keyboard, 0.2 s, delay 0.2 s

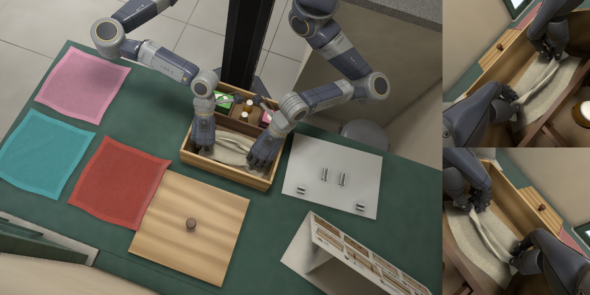R 30 1095 443, 4 99 11, -3 11 -99, 0, tips 16 39 125, 22 52 126, 8 52 126, -13 47 121, -27 49 110. L 193 1094 407, 4 99 11, 59 -12 80, 4, tips 17 -56 121, 22 -75 125, 4 -75 125, -13 -71 122, -28 -73 110. Base. Camera 1130, 6 93 36, 100 -7 0

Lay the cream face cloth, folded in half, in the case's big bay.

L> x4
